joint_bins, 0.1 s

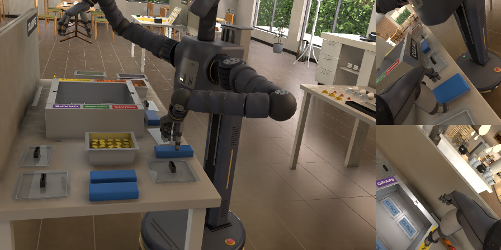R joints 117 66 -74 104 -93 97 -143, 492 -332 342, 0 0 -100, 100 0 0, 96, tips 15 -12 123, 21 106 124, 4 106 125, -13 107 122, -28 104 102. L joints 74 81 -84 131 116 -66 -66, 304 225 35, 0 -1 -100, 31 95 -1, 66, tips 15 -6 124, 24 -87 125, 6 -87 125, -10 -40 66, -22 -39 60. Torso joints 598. Base. Camera 998 1313 576, -53 -77 -34, -84 54 9

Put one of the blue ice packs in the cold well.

128 128 128 128 128 128 128 255 128 128 128 128 128 128 128 128 128 128 128 128 128 128 128 128 128 128 129 126 129 130 176 128 128 128 128 128 128 128 128 128 128 128 128 128 128 128 128 128 128 128
